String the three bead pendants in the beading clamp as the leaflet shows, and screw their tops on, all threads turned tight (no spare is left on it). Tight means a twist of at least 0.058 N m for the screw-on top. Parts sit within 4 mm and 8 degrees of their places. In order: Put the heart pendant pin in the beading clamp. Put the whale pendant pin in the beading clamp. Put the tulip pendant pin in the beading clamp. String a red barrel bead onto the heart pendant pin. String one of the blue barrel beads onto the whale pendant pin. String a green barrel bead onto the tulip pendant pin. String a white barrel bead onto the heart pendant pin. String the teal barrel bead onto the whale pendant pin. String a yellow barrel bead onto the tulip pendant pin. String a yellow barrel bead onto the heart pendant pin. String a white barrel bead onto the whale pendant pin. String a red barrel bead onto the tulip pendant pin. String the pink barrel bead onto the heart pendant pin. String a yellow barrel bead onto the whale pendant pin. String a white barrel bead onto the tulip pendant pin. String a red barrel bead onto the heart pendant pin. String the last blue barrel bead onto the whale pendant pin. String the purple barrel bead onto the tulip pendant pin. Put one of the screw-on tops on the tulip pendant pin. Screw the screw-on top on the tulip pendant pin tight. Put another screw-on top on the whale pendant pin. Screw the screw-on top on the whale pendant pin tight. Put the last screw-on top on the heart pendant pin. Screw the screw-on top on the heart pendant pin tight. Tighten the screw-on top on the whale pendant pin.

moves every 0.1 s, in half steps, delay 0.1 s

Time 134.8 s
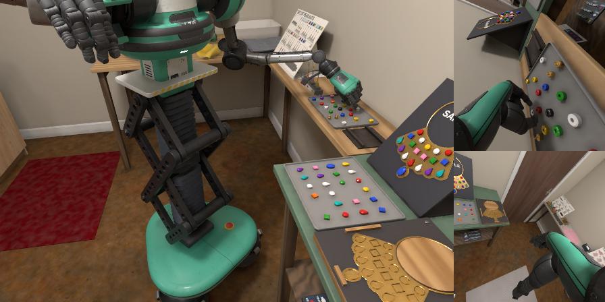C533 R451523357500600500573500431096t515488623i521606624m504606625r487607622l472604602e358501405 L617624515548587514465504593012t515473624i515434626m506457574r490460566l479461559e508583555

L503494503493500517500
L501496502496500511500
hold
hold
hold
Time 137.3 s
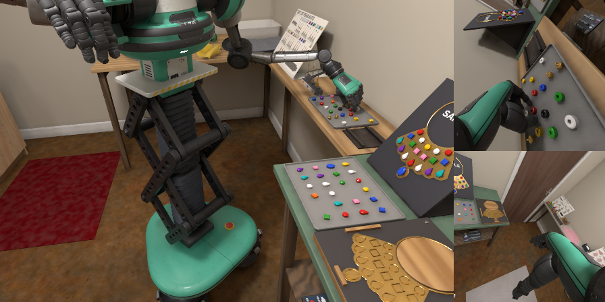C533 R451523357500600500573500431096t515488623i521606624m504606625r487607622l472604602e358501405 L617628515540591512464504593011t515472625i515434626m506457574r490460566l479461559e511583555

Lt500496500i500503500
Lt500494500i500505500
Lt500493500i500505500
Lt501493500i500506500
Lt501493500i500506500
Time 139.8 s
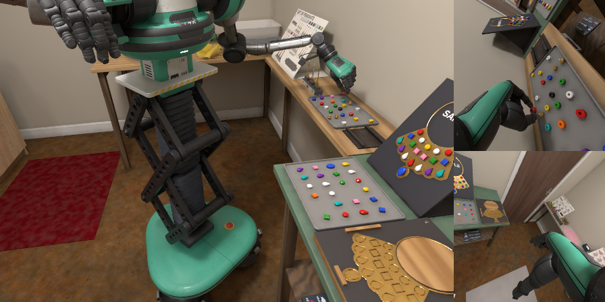C533 R451523357500600500573500431096t515488623i521606624m504606625r487607622l472604602e358501405 L611612532541590511464505593004t514467624i516439625m507456569r490459561l478461556e504578565

L472450590e474482525
L472450590e477480525
L474452592500502503500e480478526
L472456593
L472472599501500502500
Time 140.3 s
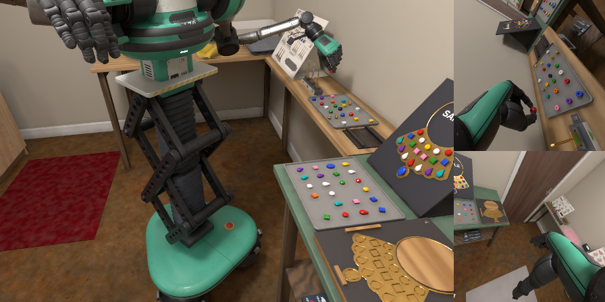C533 R451523357500600500573500431096t515488623i521606624m504606625r487607622l472604602e358501405 L603598556541591510465505594004t514467624i516439625m507456569r490459561l478461556e497572572

L472488602
L473496603
L473498603
L472500602
L474502595
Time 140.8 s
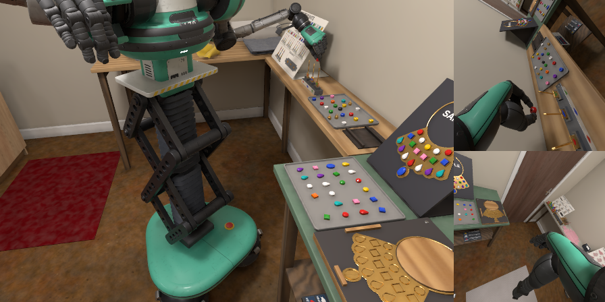C533 R451523357500600500573500431096t515488623i521606624m504606625r487607622l472604602e358501405 L596597584541591510465505594004t514467624i516439625m507456569r490459561l478461556e494568576

L482504571
L490506543
L496506522
L498504510
hold
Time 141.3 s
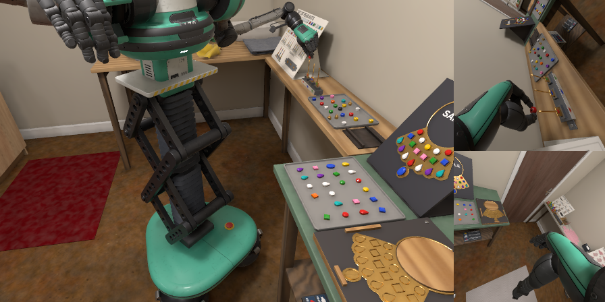C533 R451523357500600500573500431096t515488623i521606624m504606625r487607622l472604602e358501405 L593598595541591510465505594004t514467624i516439625m507456569r490459561l478461556e495566577

hold
hold
hold
hold
hold
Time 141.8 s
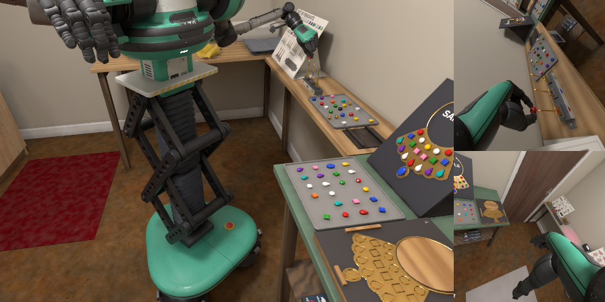C533 R451523357500600500573500431096t515488623i521606624m504606625r487607622l472604602e358501405 L593598595541591511465505594004t514467624i516439625m507456569r490459561l478461556e495566577

hold
L498508501
L500514503499498498500
L500516503
L500512500
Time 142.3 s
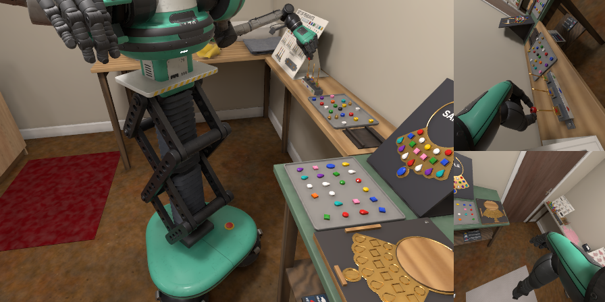C533 R451523357500600500573500431096t515488623i521606624m504606625r487607622l472604602e358501405 L593601596541590511464505593004t514467624i516439625m507456569r490459561l478461556e495567577

hold
hold
L500500500t501496499
hold
hold
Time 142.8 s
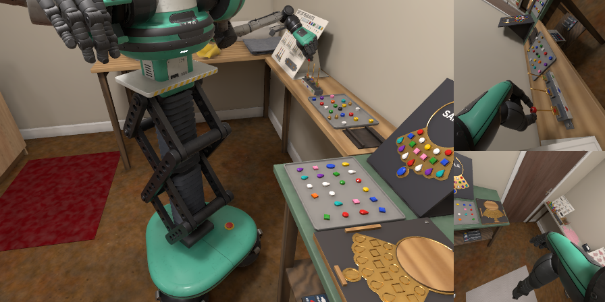C533 R451523357500600500573500431096t515488623i521606624m504606625r487607622l472604602e358501405 L593601596541590511464505593004t514467624i516439625m507456569r490459561l478461556e495567577

hold
L500518500
L500540500
L500554500
L500554500
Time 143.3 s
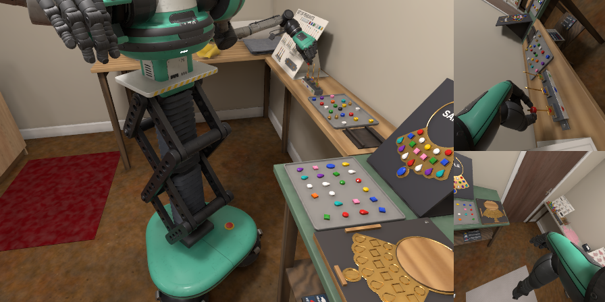C533 R451523357500600500573500431096t515488623i521606624m504606625r487607622l472604602e358501405 L593609596541590511464506593004t514467624i516439625m507456569r490459561l478461556e495569575

L500544500
L500530500t501497499i500503499
L498516501t500499500i500501500
Lt500501500i500499500
Lt500501500i500498500
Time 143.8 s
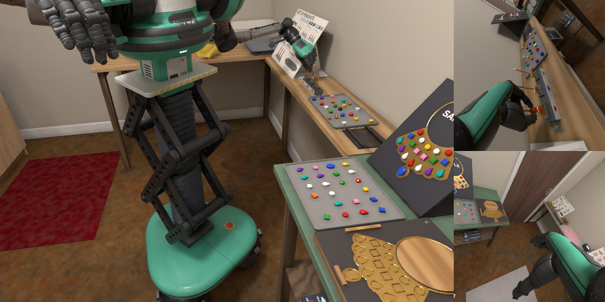C533 R450523356501600500573500431096t515488623i521606624m504606625r487607622l472604602e358501405 L593614596542590511464506593005t514468625i516439626m507456569r490458560l478461556e496570574

Lt500502500i500497500
Lt500502500i500497500
Lt500503500i500497500m500500501
Lr500501502
hold
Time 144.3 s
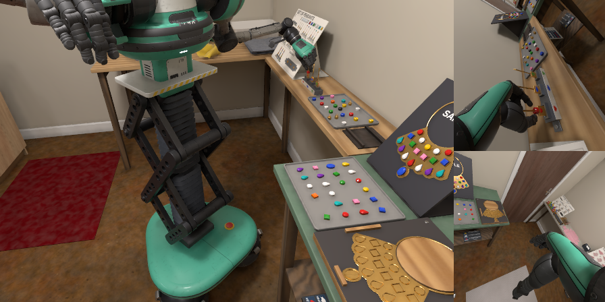C533 R451523357501600500573500431096t515488623i521606624m504606625r487607622l472604602e358501405 L593614596542590511464506593010t514471625i516435625m507456568r490458560l478461556e496570574

Lm500500502r500501503
L500510503
L498494501
L498470501
L501440502
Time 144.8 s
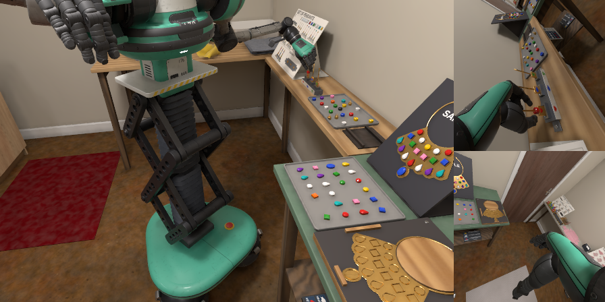C533 R451523357500600500573500431096t515488623i521606624m504606625r487607622l472604602e358501405 L593611596541590511464505593011t514472625i516435625m507457570r490459562l478461556e495570574

L502420499m499500502r500500502l500500502
L502422485t501500500
L504436468i499500500m500500502r500500502
L509466437m500500502r500500502l501500502
L513490409m500500502
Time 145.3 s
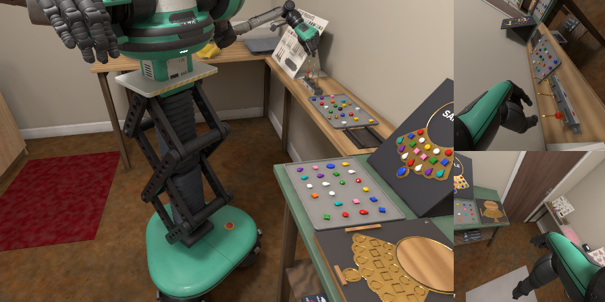C533 R451523357500600500573500431096t515488623i521606624m504606625r487607622l472604602e358501405 L593595588541590511464505593011t515472625i515435625m506457572r490459565l478461558e493567576

L516500396
L513500393
L513500393e496512490
L513500393
L513508396500502500500
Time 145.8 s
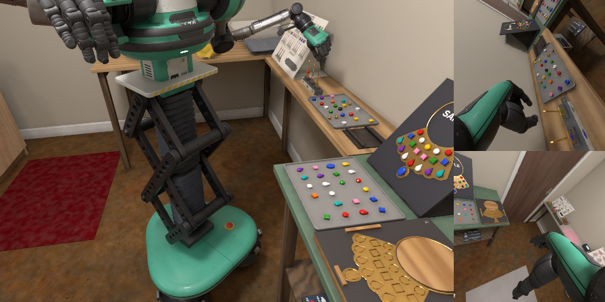C533 R451523357500600500573500431096t515488623i521606624m504606625r487607622l472604602e359501405 L597595560541591511464504593011t515472625i515435625m506457574r490459566l479461559e492572572

L513514396
L514520398
L514524398
L513526396
L511526397
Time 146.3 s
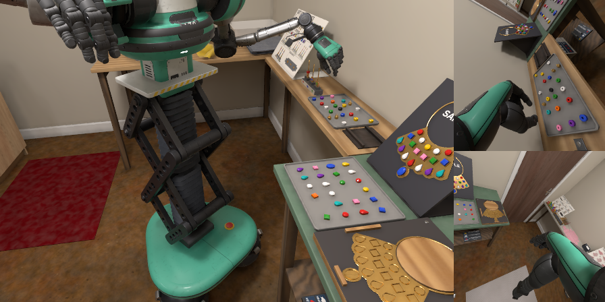C533 R451523357500600500573500431096t515488623i521606624m504606625r487607622l472604602e359501405 L601601532541591512464504593011t515472625i515435625m506457574r490459566l479461559e497576568

L513526399
L513528402
L510534414
L508544432
L506556458
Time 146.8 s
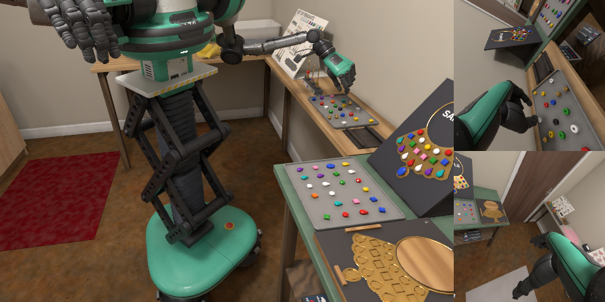C533 R451523357500600500573500431096t515488623i521606624m504606625r487607622l472604602e359501405 L605610508541591512464504593011t515472625i515435625m506457574r490459566l479461559e504581560

L503562479
L501554492e490510482
L499542498500500500500
L498526501
hold
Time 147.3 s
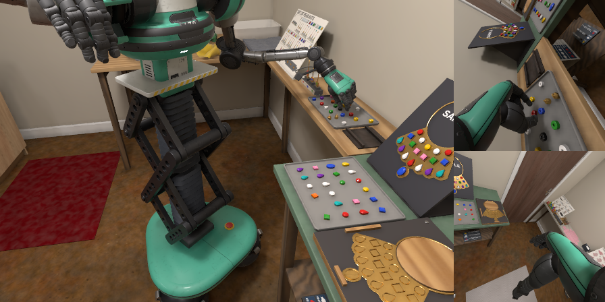C533 R451523357500600500573500431096t515488623i521606624m504606625r487607622l472604602e358501405 L605623505540591512464504593011t515472625i515435625m506457574r490459566l479461559e503583557

L500502500
hold
hold
hold
hold
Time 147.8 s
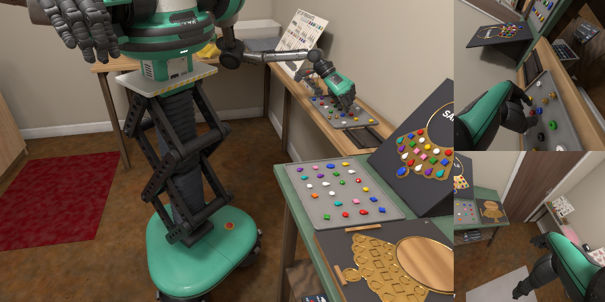C533 R451523357500600500573500431096t515488623i521606624m504606625r487607622l472604602e358501405 L605623505541591512464504593011t515472625i515435625m506457574r490459566l479461559e503583557

L500502500
L500506500
L501510502
L501510502
L502510499
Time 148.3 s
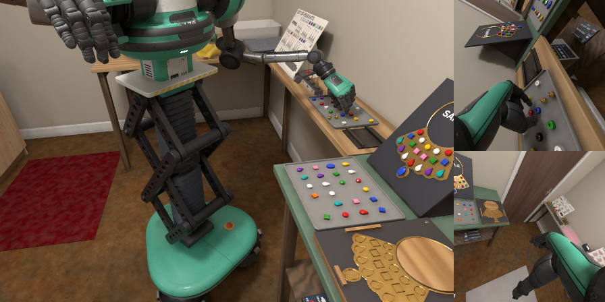C533 R451523357500600500573500431096t515488623i521606624m504606625r487607622l472604602e358501405 L605625505541591512464504593011t515472625i515435625m506457574r490459566l479461559e503583556

L502510499
L500508500
L500508500
L500510500
L500508500
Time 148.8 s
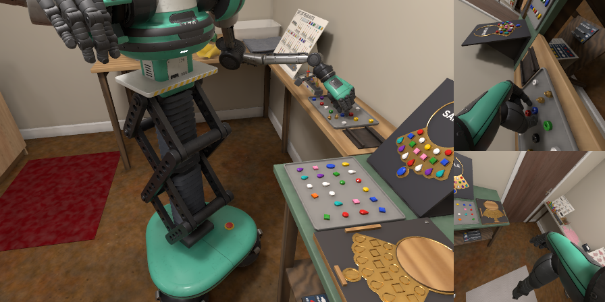C533 R451523357500600500573500431096t515488623i521606624m504606625r487607622l472604602e358501405 L606627505541591512464504593011t515472625i515435625m506457574r490459566l479461559e503584556

L500508500
L500508500
L500498500
hold
hold
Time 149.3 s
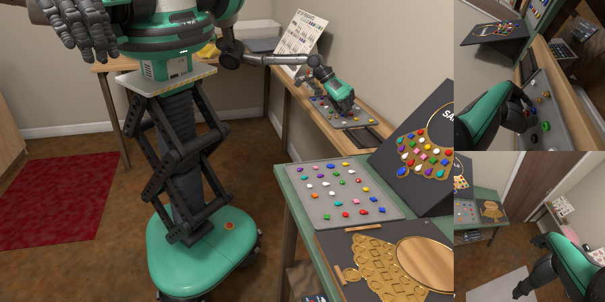C533 R451523357500600500573500431096t515488623i521606624m504606625r487607622l472604602e358501405 L605628505541591512464504593011t515472624i515435625m506457574r490459566l479461559e503584556

hold
hold
hold
L498500501
L498502501t500497500i500503500
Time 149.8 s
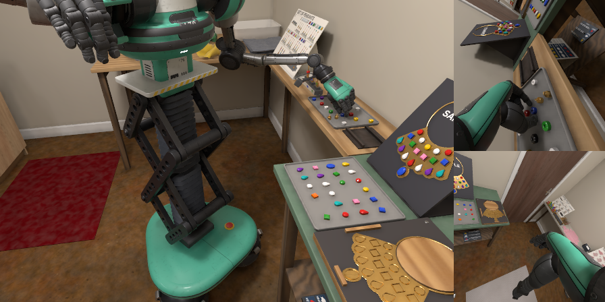C533 R451523357500600500573500431096t515488623i521606624m504606625r487607622l472604602e358501405 L605628505541591512464504593011t515472624i515435625m506457574r490459566l479461559e503583556

Lt500495500i500505500
Lt500495500i500505500
Lt501495500i501506500
Lt501495500i501506500
Lt501497499i501503499
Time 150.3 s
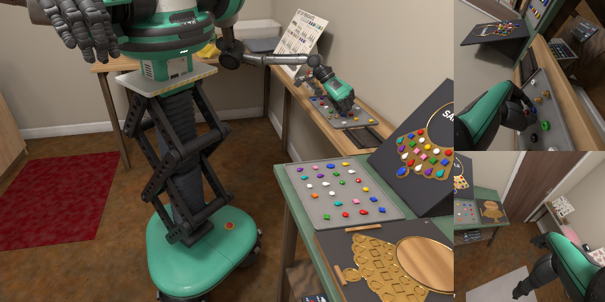C533 R451523357500600500573500431096t515488623i521606624m504606625r487607622l472604602e358501405 L605628505541591512464504593005t514468625i516440626m506457574r490459566l479461559e503583556

Lt501496498i500504498m500500498r500500498l500500499
Lm500500497r500500497l500500498
L500500500497500500500t501496499i500503499
Lm500500497r500500498l501499498
L500498500500500500500
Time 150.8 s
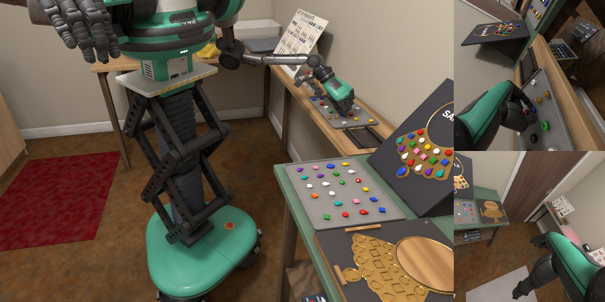C533 R451523357500600500573500431096t515488623i521606624m504606625r487607622l472604602e358501405 L605628505541591511464505593004t514467624i516440625m506456571r490459563l479461557e503583556

L500488500
L502476499
L500472500
L501474502
L501482502
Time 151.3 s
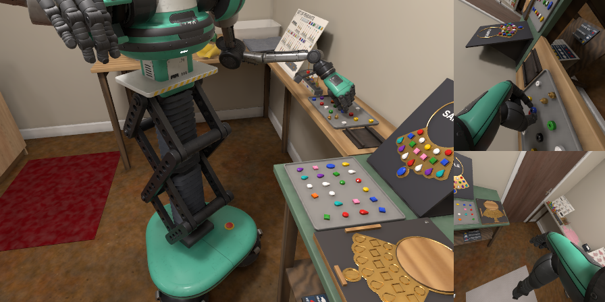C533 R451523357500600500573500431096t515488623i521606624m504606625r487607622l472604602e358501405 L605623505541591511464505593004t515467624i516440625m506456570r490459563l479460556e503583557

hold
hold
hold
L498492515
L495482536
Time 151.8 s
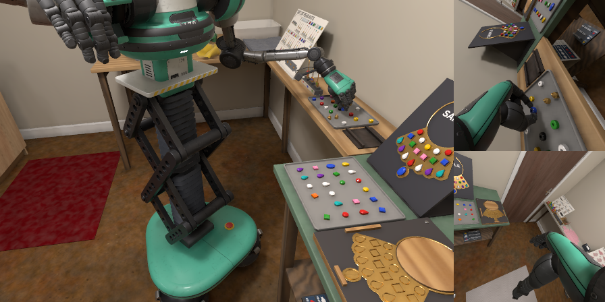C533 R451523357500600500573500431096t515488623i521606624m504606625r487607622l472604602e358501405 L605621506541591511464505593004t515467624i516440626m506456570r490459563l479460556e503582558

L492472558
L491466574
L488460584e474478534
L488460590
L488458590
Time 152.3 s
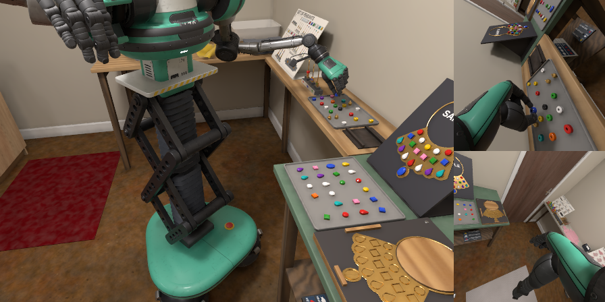C533 R451523357500600500573500431096t515488623i521606624m504606625r487607622l472604602e358501405 L602612526541591511465505593004t515467624i516440626m506456570r490459563l479460556e497576567

L488458590
L488460590
L488460590
L490460589
L488464590
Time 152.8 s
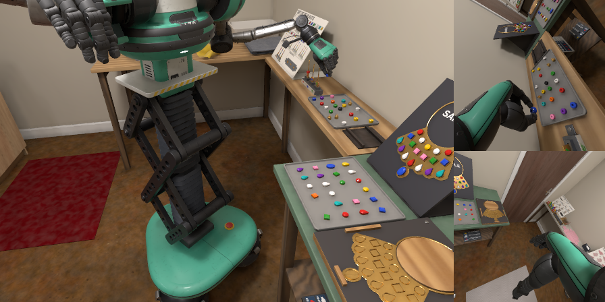C533 R451523357500600500573500431096t515488623i521606624m504606625r487607622l472604602e358501405 L599600550541591510465505593004t515467624i516440626m506456570r490459563l479460556e491570574

L488476593
L486488594
L486496594
L488500587
L493504565
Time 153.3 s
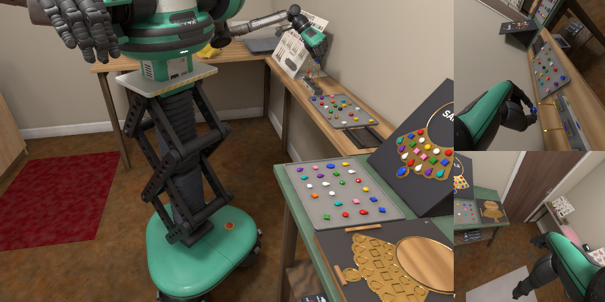C533 R451523357500600500573500431096t515488623i521606624m504606625r487607622l472604602e358501405 L595597575541591510465505593004t515467624i516440626m506456570r490459563l479460556e490566577

L496508538
L497506518
L498502507
hold
hold
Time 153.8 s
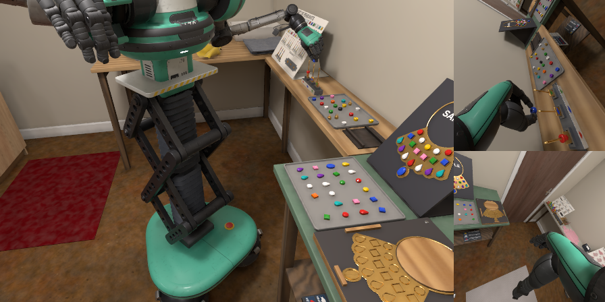C533 R451523357500600500573500431096t515488623i521606624m504606625r487607622l472604602e358501405 L594598581541591510465505593004t515467624i516440626m506456570r490459563l479460556e490566577

hold
hold
hold
hold
hold
